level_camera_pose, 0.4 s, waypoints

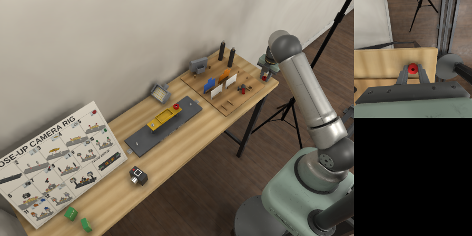R 471 1045 1004, 0 100 0, 72 0 -70, 25. Base. Camera 1060, 1 82 58, 100 -1 0
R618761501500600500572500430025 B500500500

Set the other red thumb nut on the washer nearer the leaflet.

R607748495500600501586500449015
